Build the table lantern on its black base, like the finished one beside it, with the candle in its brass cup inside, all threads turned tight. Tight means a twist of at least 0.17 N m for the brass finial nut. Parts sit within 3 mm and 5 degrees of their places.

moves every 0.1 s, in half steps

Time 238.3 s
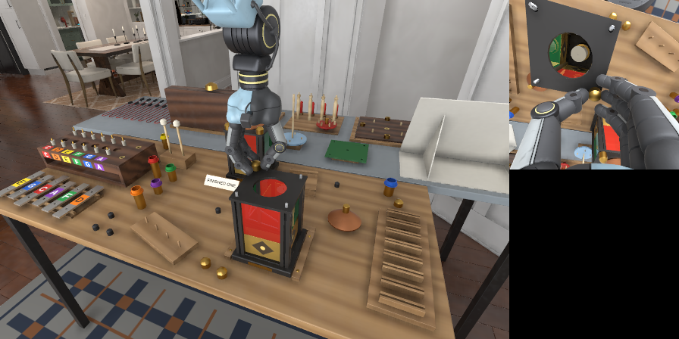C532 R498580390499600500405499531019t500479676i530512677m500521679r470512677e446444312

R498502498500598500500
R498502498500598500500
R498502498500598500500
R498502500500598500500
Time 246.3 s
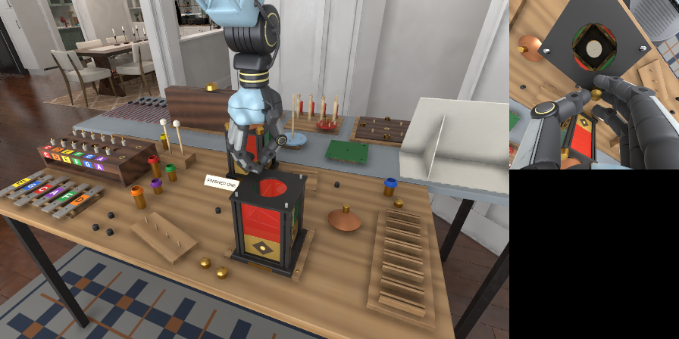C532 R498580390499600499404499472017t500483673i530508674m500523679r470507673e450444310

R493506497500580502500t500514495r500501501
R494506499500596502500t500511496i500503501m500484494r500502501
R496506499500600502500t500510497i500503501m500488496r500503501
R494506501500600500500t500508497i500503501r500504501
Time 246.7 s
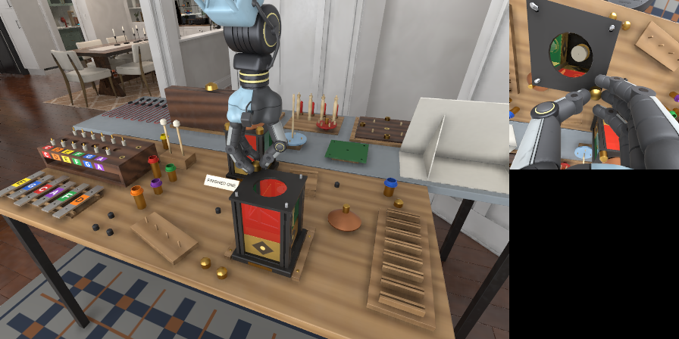C532 R498580390499600500405499531017t500482674i530510675m500523679r470509674e446444312

R494506501500602500500t500507498i500503501r500503501
R496506503500602500500t500507498
R496506503500600502500
R496506503500598502500e470500516
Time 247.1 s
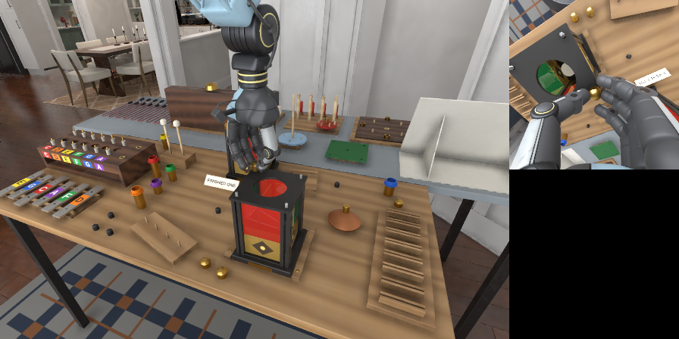C532 R498580390500600501446499584018t500481674i530513676m500522679r470512675e441444315

R498506502502598500500
R498506502502598500500
R498506502500598500500
R498508502500598500500
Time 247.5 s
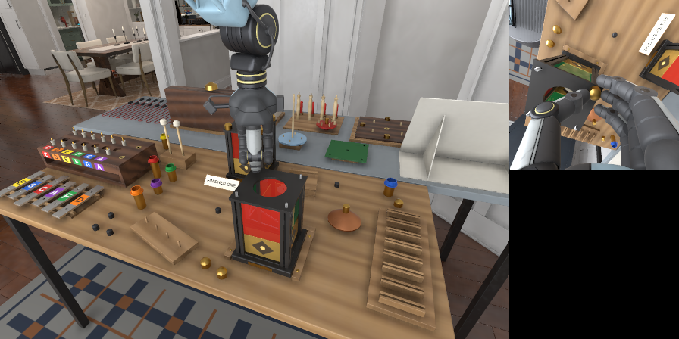C532 R497580390500600501510499599018t500481674i530513676m500522679r470512675e435444318

R499508504500598500500
R500506502502600500500
R501508504502600500500
R500508502500600500500
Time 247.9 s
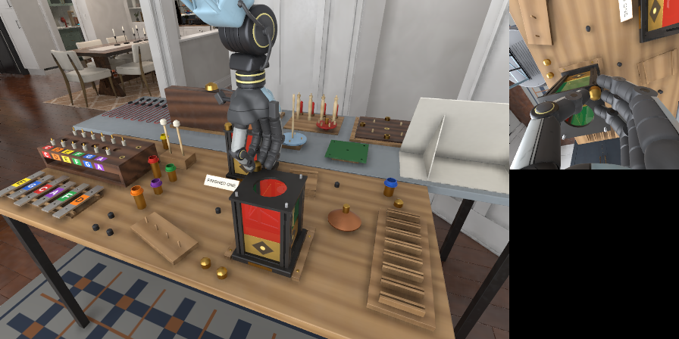C532 R497580390501600501564499577018t500481675i530513676m500522679r470512675e430445321

R502508502500602500500
R502508502500602500500e463510527
R502506502500602498500
R502508502500600498500
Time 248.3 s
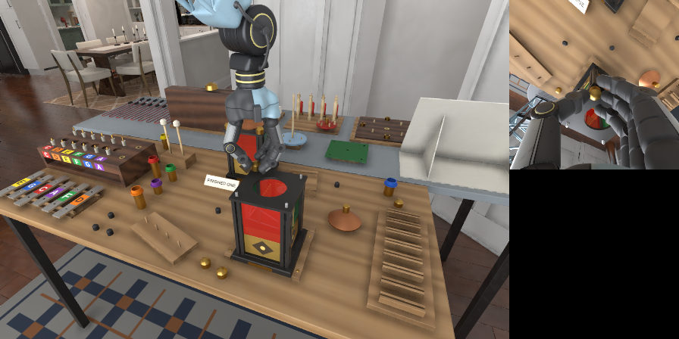C532 R497580390501600500598499519018t500481674i530513676m500522679r470512675e424447327

R502508500500602498500
R502508500500602500500
R502508500500604500500
R504508497500604500500
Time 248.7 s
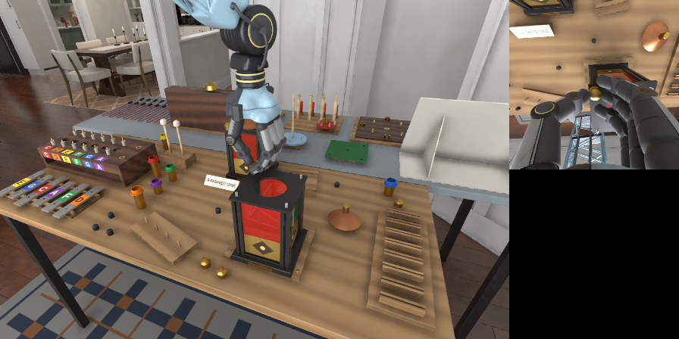C532 R497580390501600499583499444018t500481674i530513676m500522679r470512675e418449332

R502508498500604498500
R502508498498604498500
R502508498498606500500e458528542
R502508498498606500500
